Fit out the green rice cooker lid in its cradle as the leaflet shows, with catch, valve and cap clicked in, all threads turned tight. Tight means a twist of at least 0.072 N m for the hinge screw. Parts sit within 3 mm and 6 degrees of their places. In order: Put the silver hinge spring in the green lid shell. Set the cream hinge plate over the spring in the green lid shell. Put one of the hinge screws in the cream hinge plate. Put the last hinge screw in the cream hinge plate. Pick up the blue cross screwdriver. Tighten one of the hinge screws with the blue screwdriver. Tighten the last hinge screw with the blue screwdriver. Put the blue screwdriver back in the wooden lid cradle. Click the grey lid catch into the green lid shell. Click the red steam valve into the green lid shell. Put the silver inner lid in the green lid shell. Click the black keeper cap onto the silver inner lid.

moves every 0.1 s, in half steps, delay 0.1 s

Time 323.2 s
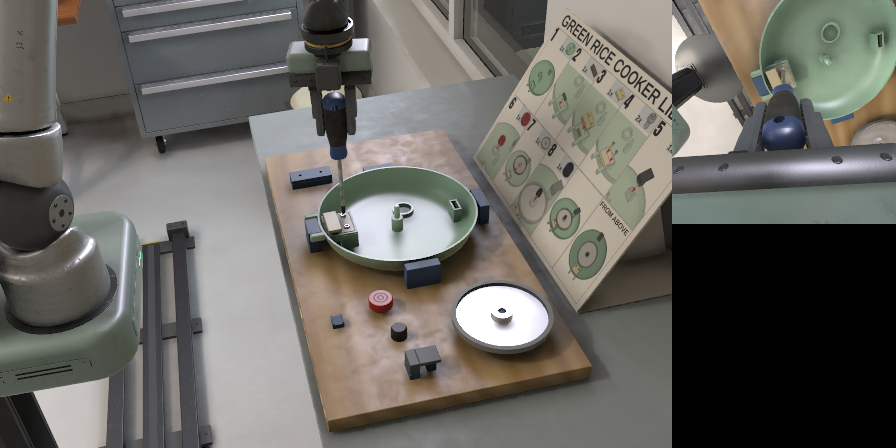C536 R491640495501600500600499504032e403556493

R502500501500390500500
R500500497500390500500e502496481
R500500500500398500500
R500500503500438500500
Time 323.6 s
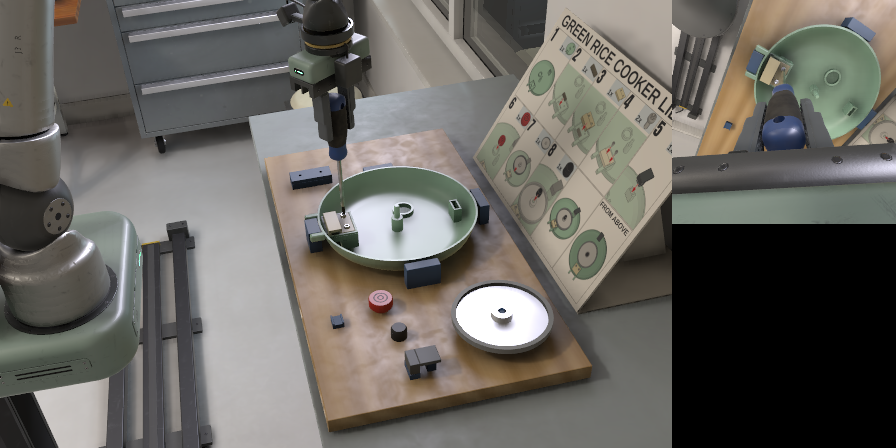C536 R491640495501600500564499577032e404554488

R500498500500480500500
R499500502500496500500
R500500500
hold
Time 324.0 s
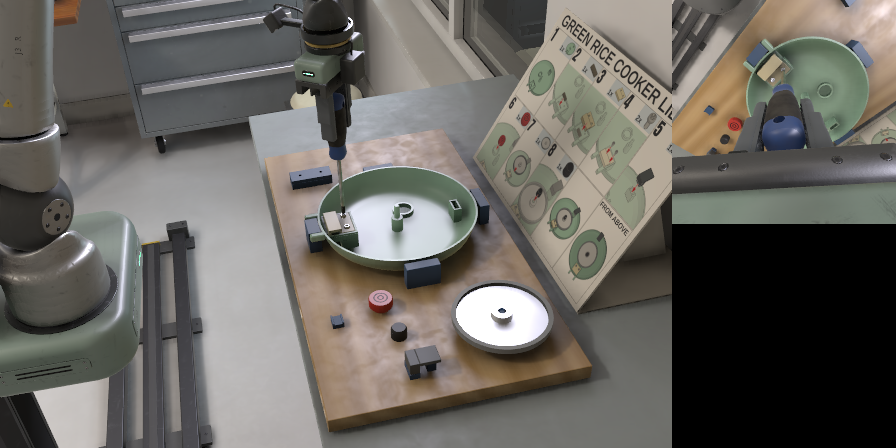C536 R491640495501600500548499588032e404554486

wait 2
R500506500
R499510502500508500500
R499506502500548500500
R500504500500590500500e496504518
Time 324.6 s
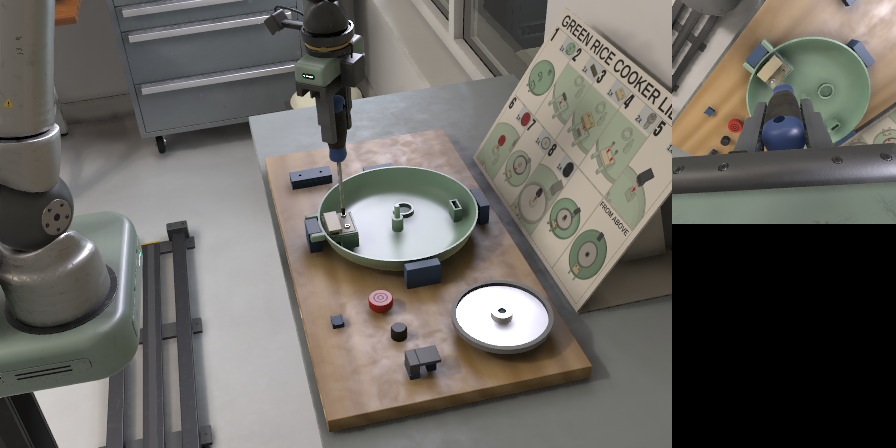C536 R491641495501600500550499586032e405554487

R500504500500606500500
R500504500500610500500e498506529
R500504500500612500500
R499504502500612500500e497510539
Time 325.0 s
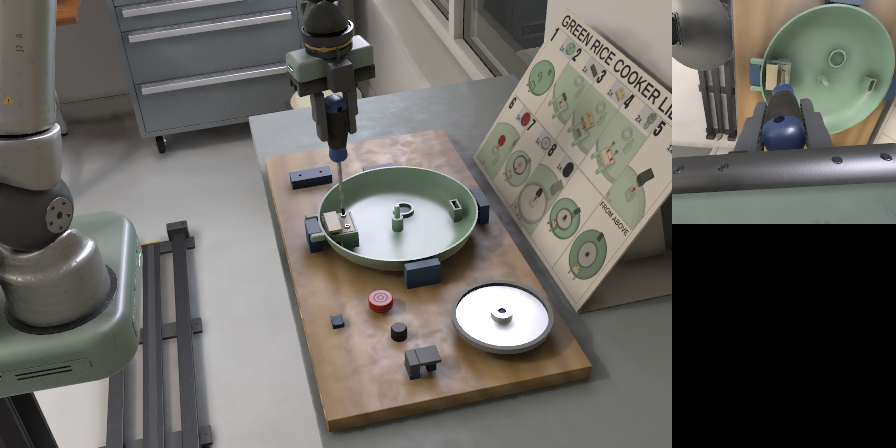C536 R491641495501600500596499528032e404555491

R499504502500612500500
R499504502500612500500e497518552
R500504500500612500500
R500504500500612500500e503528564
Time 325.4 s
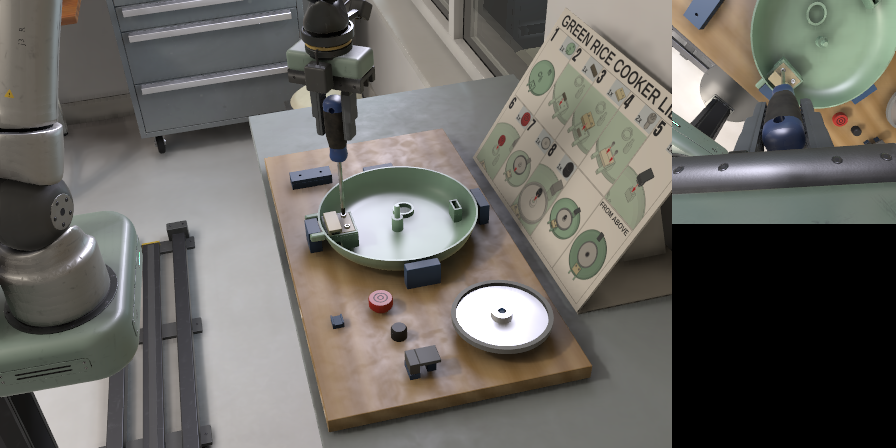C536 R491641495500600500584500446032e404558500

R500504500500612500500
R502504501497612500500
R502504501497612500500e510544572
R500504500497612500500
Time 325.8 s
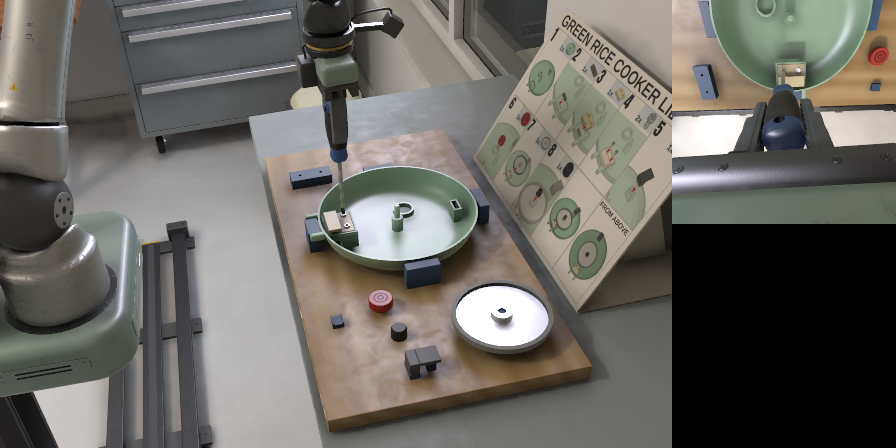C536 R491641495499600500515500401032e404564513

R500504500497612500500e510552567
R500504500498612499500
R500504500497612500500
R500504500497612500500e521558557
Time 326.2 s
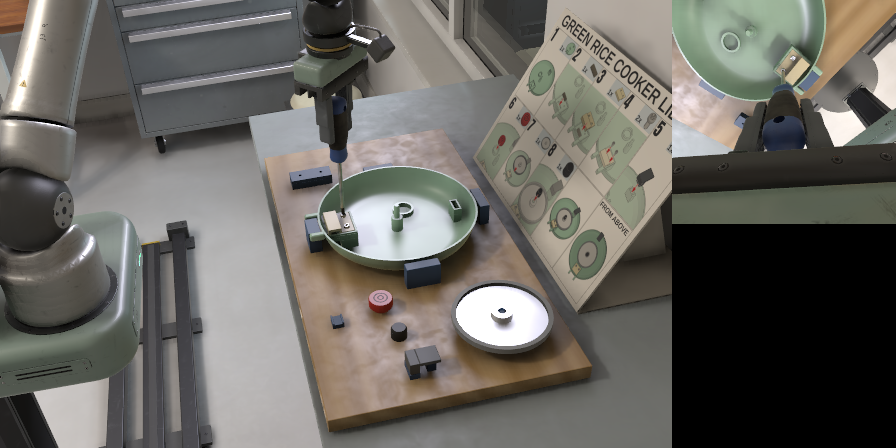C536 R491641495499600501435500424032e407574527

R501504498497612500500
R503504500497612500500
R501504498497612500500e522562543
R500502500496604499500
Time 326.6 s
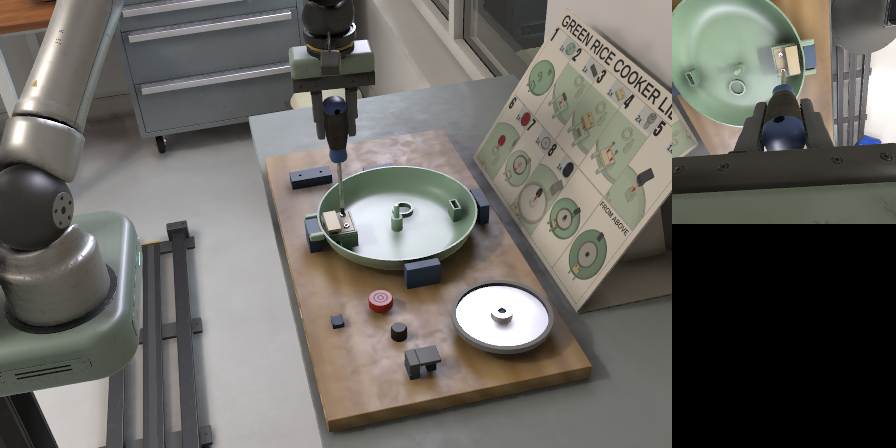C536 R491641495499600502400499500032e412586537

R500498500496566499500
R501492498498516499500
R501492498500456500500
R500496500500410500500e482458475
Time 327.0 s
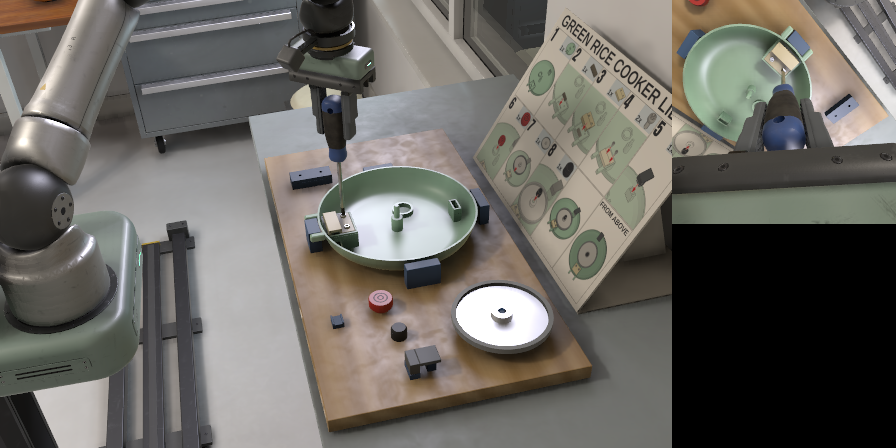C536 R491640495500600501411499546032e414593541

R497498500500392500500
R500500500500390500500
R500500500500390500500e478450460
R500500500500390500500
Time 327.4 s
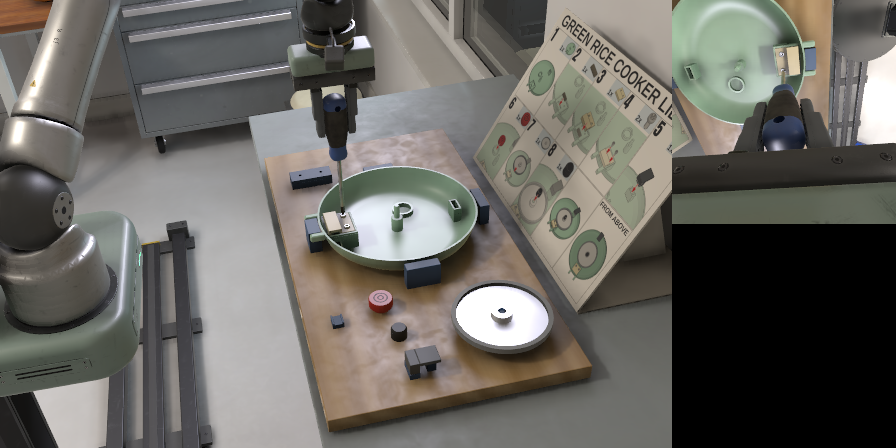C536 R491640495499600500404499472032e410582534

R500498500500390500500e480450451
R500498500500390500500
R500500500500390500500e484454444
R500500500500388500500
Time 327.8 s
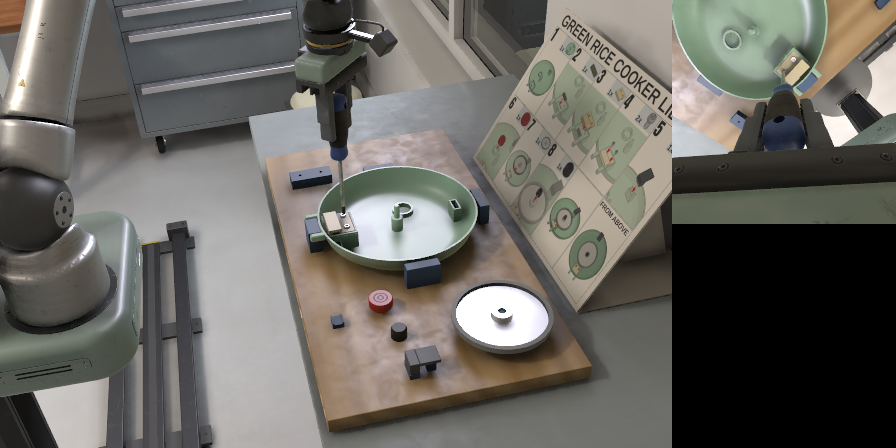C536 R491640495499600499458499409032e406571523

R500500500500390500500e489460437
R501498498500390500500
R500498500500390500500e496468438
R500498500500390500500
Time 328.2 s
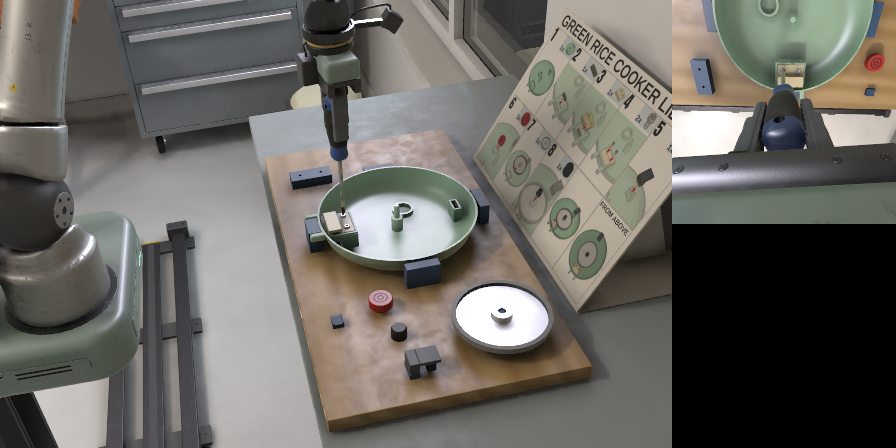C536 R491640495500600499542499409032e404562509

R500500500500390500500e498478445
R500500500500390500500
R500500500500392500500e501486457
R500500500500392500500
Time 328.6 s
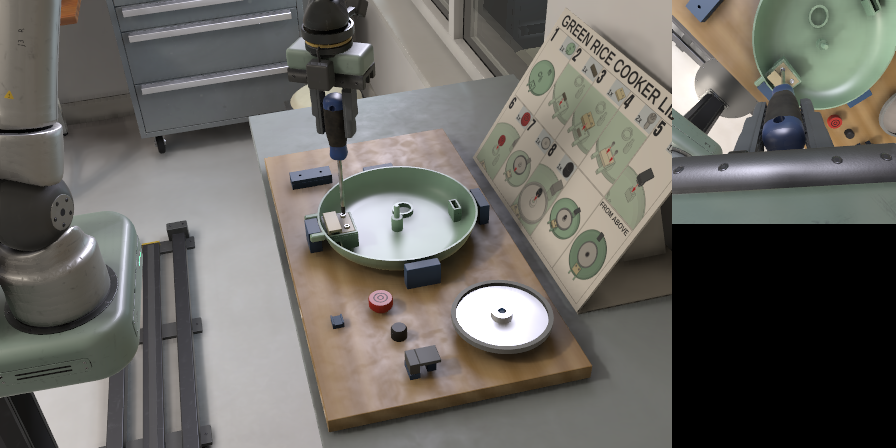C536 R491640495501600499596499472032e403556496

R500500500500390500500e502492468
R500498500500390500500
R500500500500390500500
R500500500502396501500
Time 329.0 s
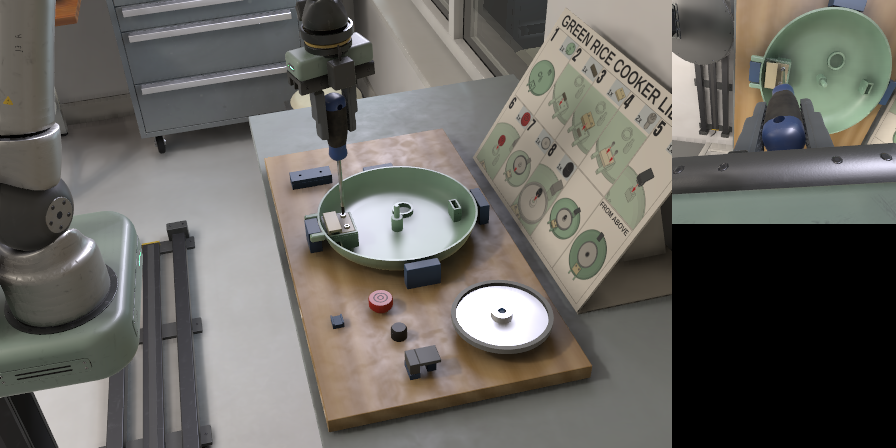C536 R491640495501600499584499554032e404554489

R500500500502436501500e501498496
R500498500501480498500
R499500502
R500500500500500500500
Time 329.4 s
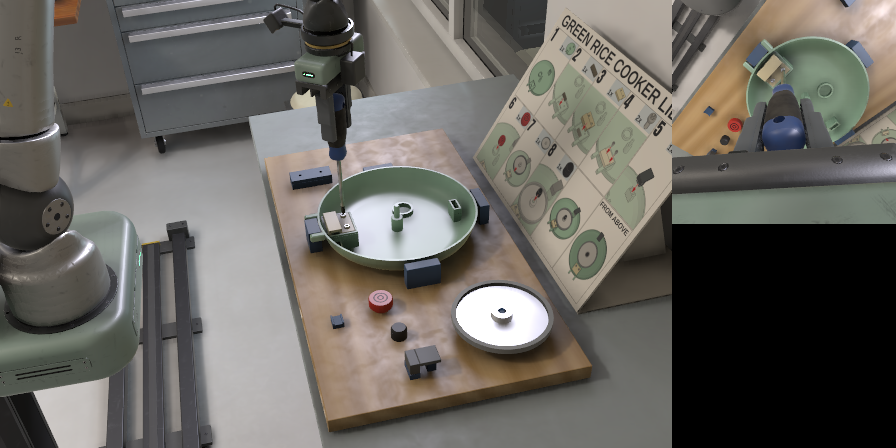C536 R491640495501600501548499588032e404554486

hold
R500500500
R498504499
R500510500500508500500
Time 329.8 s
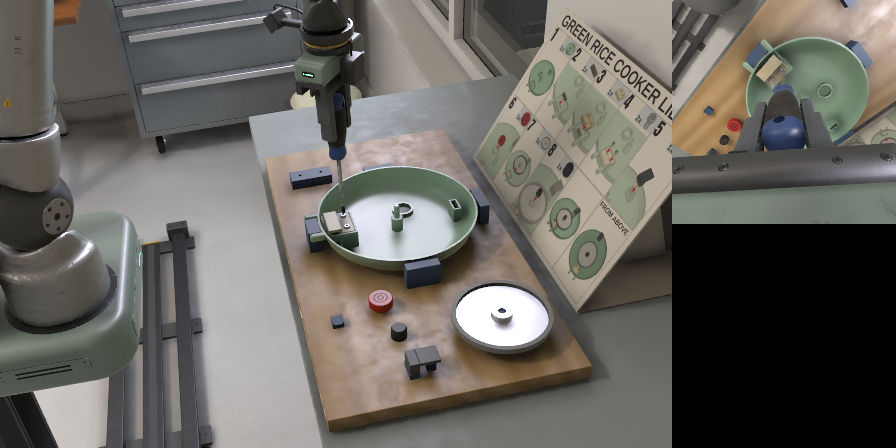C536 R491640495501600501548499588032e404554486

R500508500500548500500
R500504500500590500500
R500504500500608500500e497506526
R502504501500610500500
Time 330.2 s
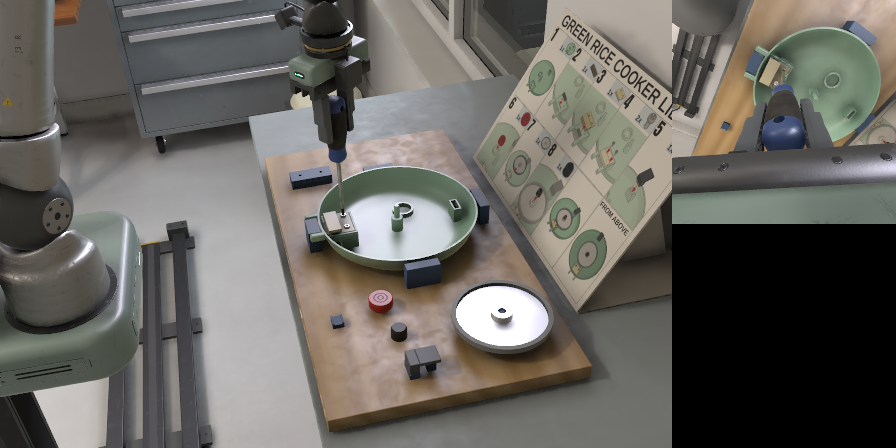C536 R491641495501600500576499565032e404554488

R502504501500612500500
R500504500500612500500e497512539
R500504500500612500500
R500504503498612499500e496518553
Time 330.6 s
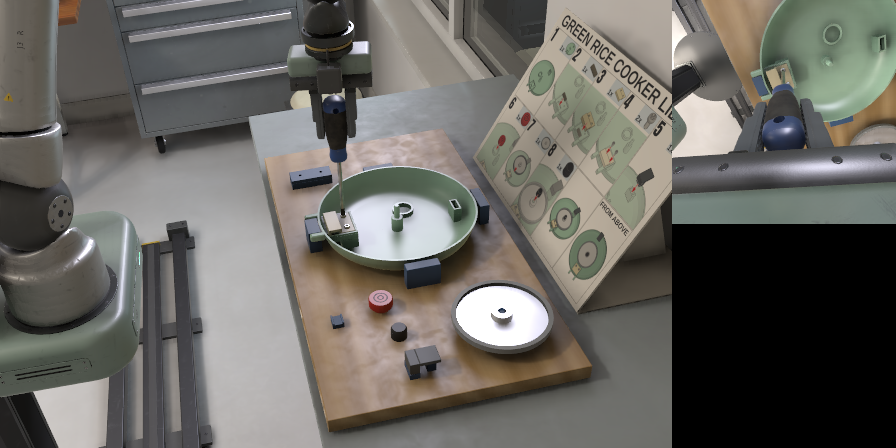C536 R491641495500600500599500486032e404556495

R500504500498612499500
R500504500498612499500e501526562
R501504498500612500500
R502504501497614500500e507540572
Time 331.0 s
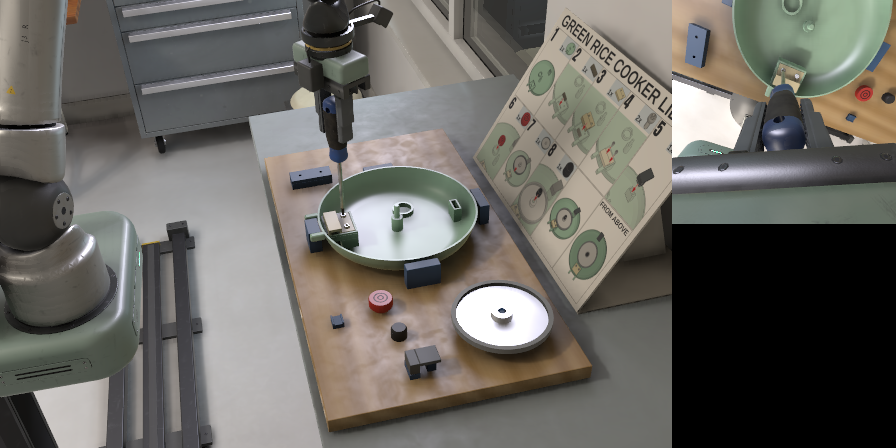C536 R491641495500600500554500416032e404560506

R500504500497614500500
R500504500497612500500e508548570
R501504498498612499500
R502504501497612500500e515554565
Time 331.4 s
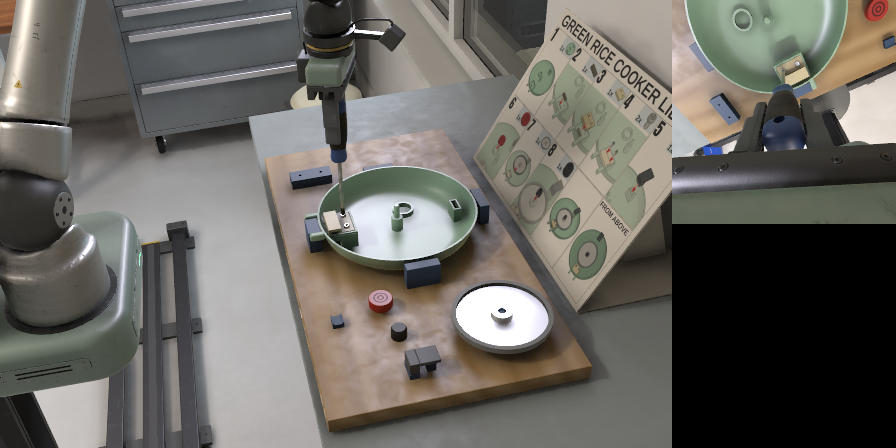C536 R491641495499600501472500404032e406569520

R500504500497612500500
R500504500496612499500
R501504498497612500500e520560552
R501504498497612500500
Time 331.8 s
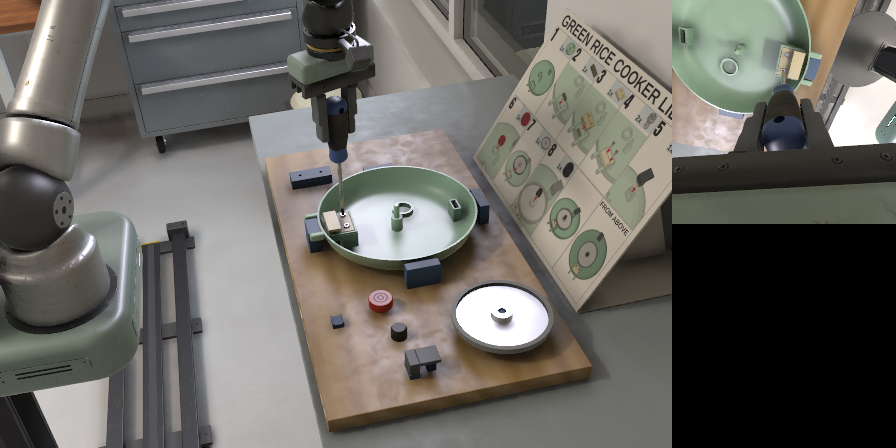C536 R491641495499600501409499458032e409580532

R501504498497612500500e523562541
R500502500497604500500
R501498498497564500500
R501492498498514499500
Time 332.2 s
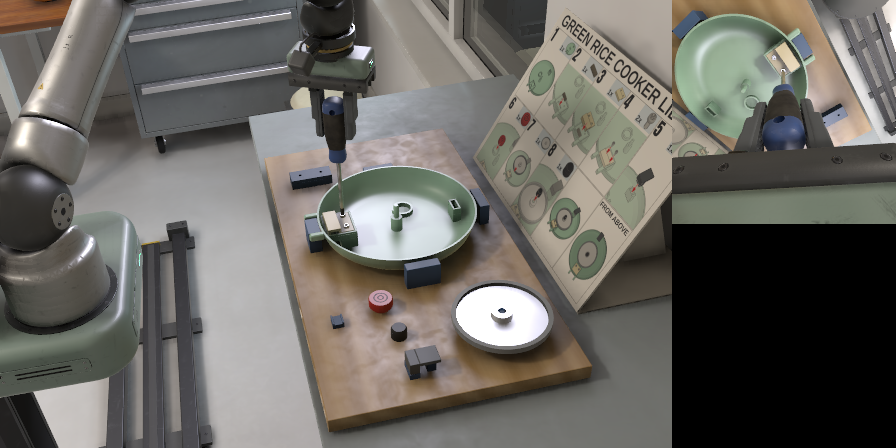C536 R491641495499600502408498539032e414592540

R500492500498458499500
R500496500498412499500e479460478
R500498500500392500500
R500500500500390500500e479448463
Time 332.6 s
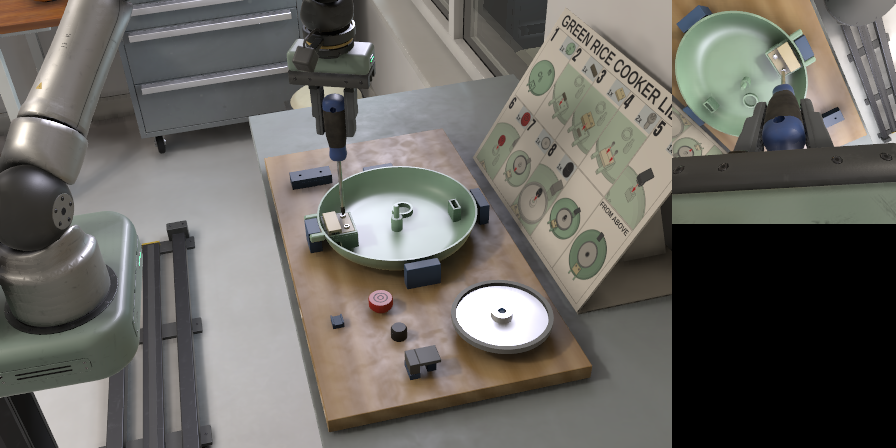C536 R491640495499600501401499514032e412588539

R500500500500390500500
R499500502500390500500e479450455
R500498500500390500500
R500498500500390500500e484452446
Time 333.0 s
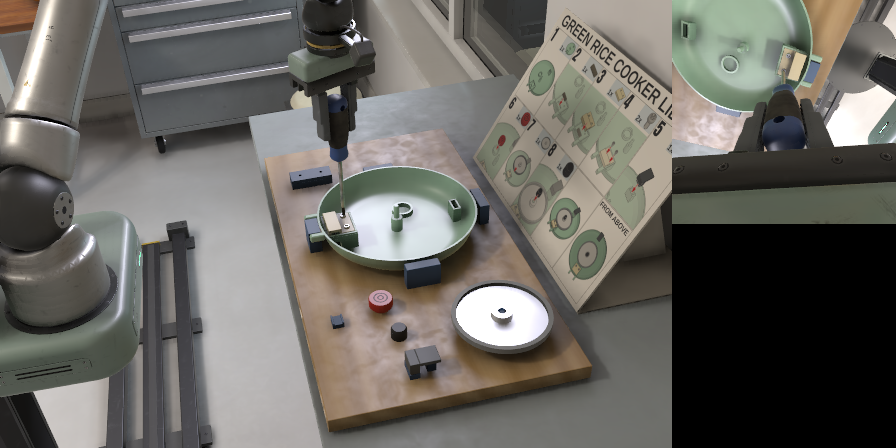C536 R491640495499600500424499435032e408576529

R500498500500388500500
R500500500500390500500e486456440
R500500500500390500500
R500500500500390500500e491464437
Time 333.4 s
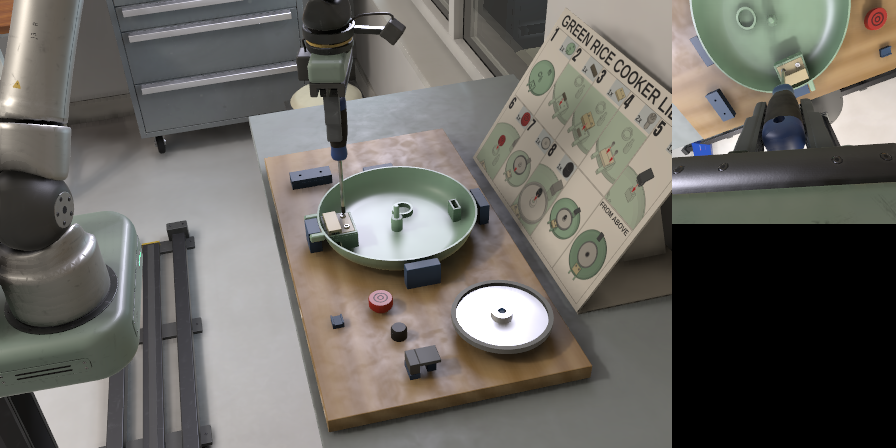C536 R491640495499600499500499400032e404566516

R500498497500390500500
R500500500500390500500e496472441
R500500500500390500500
R500500500500390500500e500482452
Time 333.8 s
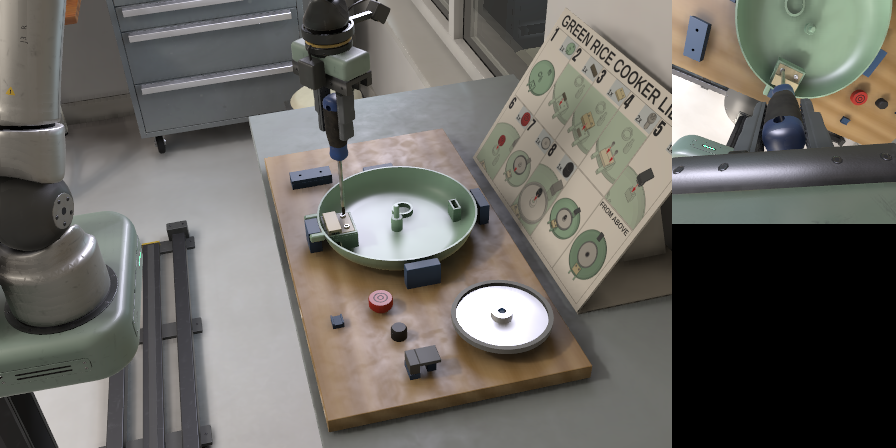C536 R491640495500600499576499435032e403558502

R500498500500390500500
R500500500500390500500
R500500500501390498500e502492468
R500500500500390500500
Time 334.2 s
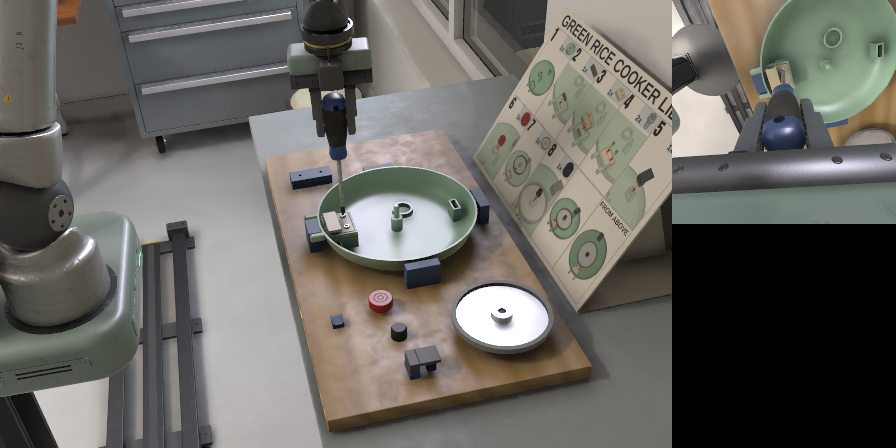C536 R491640495501600499599499514032e404555491

R499500502500390500500
R500498500500398500500
R500498500500438500500
R502500501500480500500
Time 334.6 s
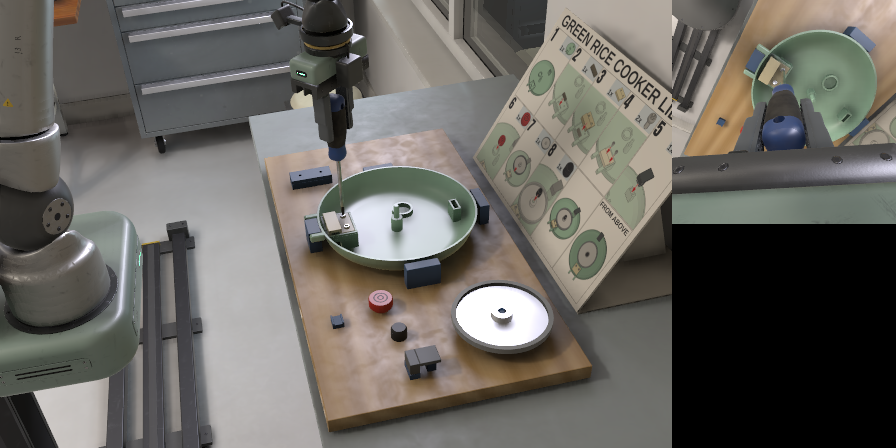C536 R491640495501600500556499583032e404554486

R500500500500496500500
hold
R500500500
R500506500
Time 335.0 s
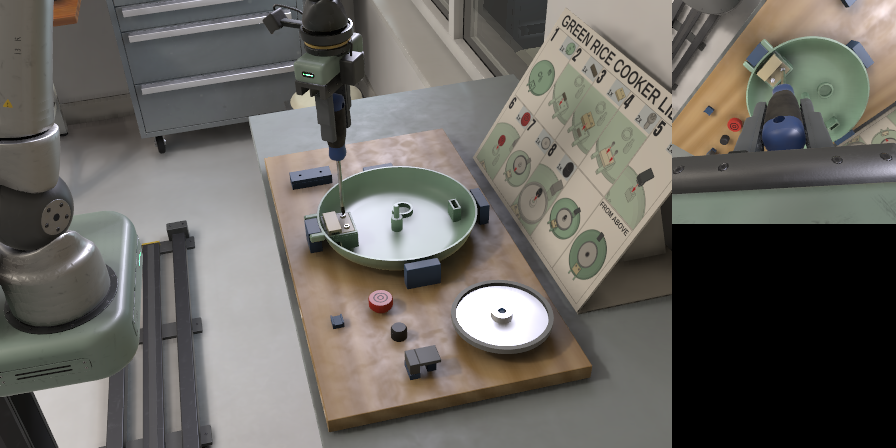C536 R491640495501600501548499588032e404554486

R500510500500508500500
R500506500500548500500e499504517
R500504500500590500500
R499504502500606500500
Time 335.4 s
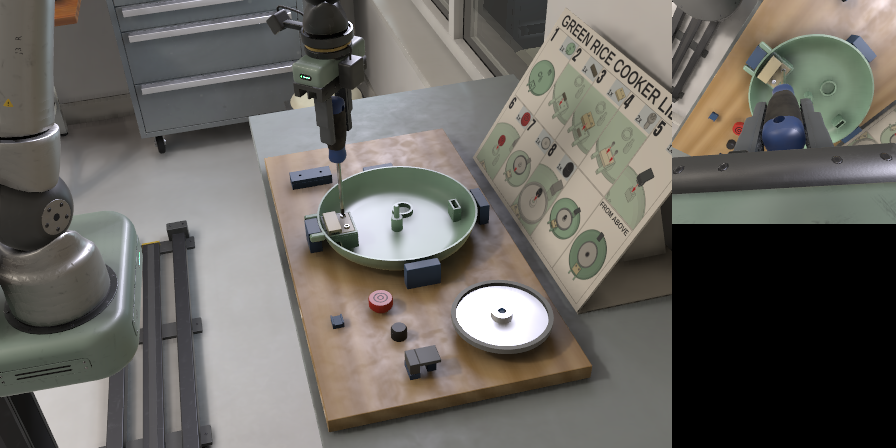C536 R491641495501600501562499579032e405554487

R500504500500610500500e496506527
R500504500500612500500
R500504500500612500500e497510539
R500504500500612500500
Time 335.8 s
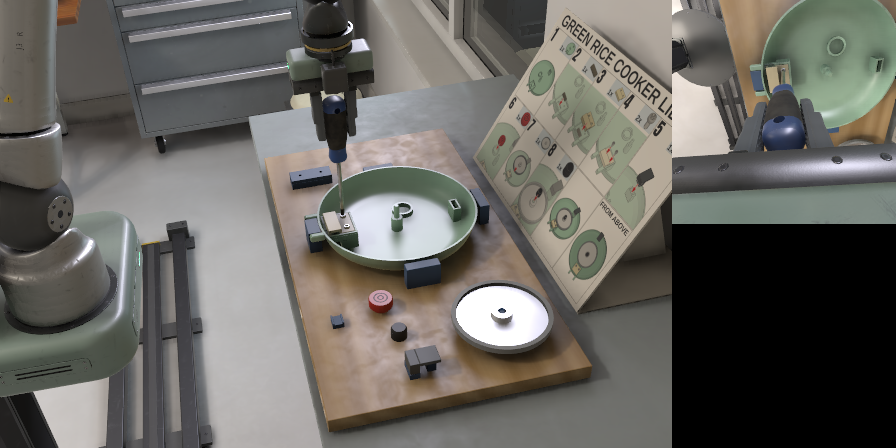C536 R491641495501600499600499508032e404555493

R502504501500612500500e499518550
R502504501500612500500
R500504500498612499500e500526561
R500504500498612499500
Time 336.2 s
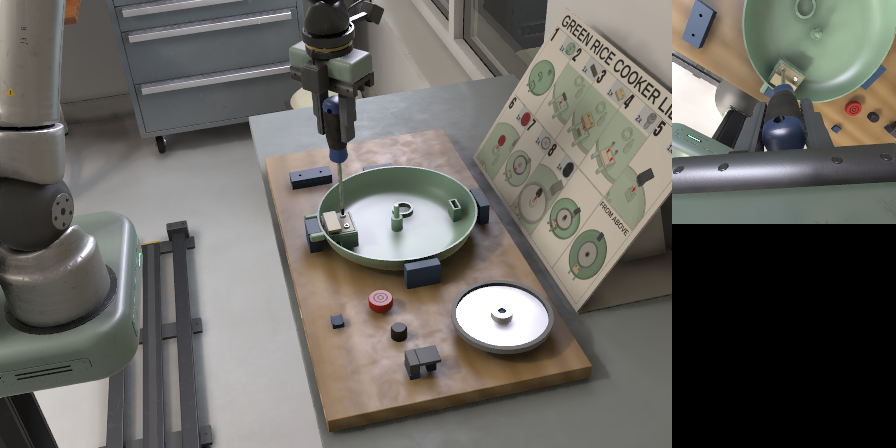C536 R491641495500600500571500430032e404559503

R500504500498612499500e504538569
R500504500498612499500
R500504500497612500500e511546570
R501504498497610500500
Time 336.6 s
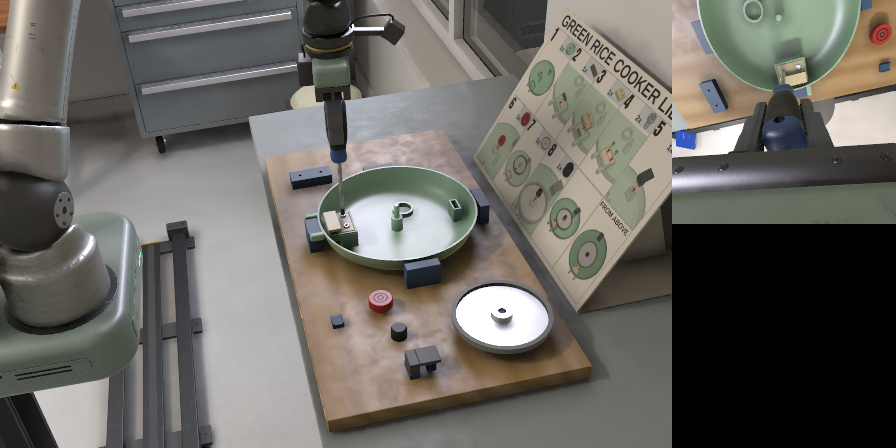C536 R491641495499600500494500400032e405566517

R501504498497612500500e516554564
R501504498497612500500
R500504500497612500500e518558555
R500504500497612500500
